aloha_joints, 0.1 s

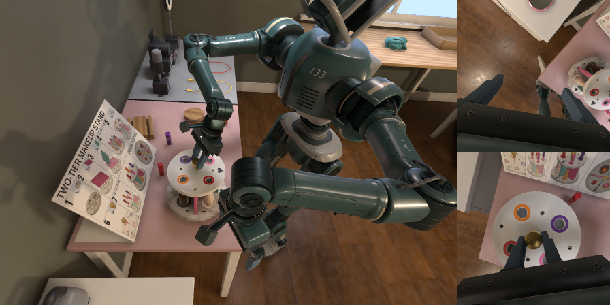R joints 89 15 -96 99 -113 81 84, 474 10 199, 35 1 -94, 7 -100 1, 30. L joints 107 53 -98 82 -81 97 -151, 514 339 324, 0 0 -100, 0 -100 0, 110. Torso joints 443. Base. Camera 664 507 836, -35 -57 -74, -89 45 8
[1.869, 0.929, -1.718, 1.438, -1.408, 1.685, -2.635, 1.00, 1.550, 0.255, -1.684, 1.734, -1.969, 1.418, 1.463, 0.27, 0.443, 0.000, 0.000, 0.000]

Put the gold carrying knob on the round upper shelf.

[1.869, 0.929, -1.718, 1.438, -1.408, 1.685, -2.635, 1.00, 1.547, 0.255, -1.686, 1.733, -1.972, 1.416, 1.464, 0.00, 0.443, 0.000, 0.000, 0.000]
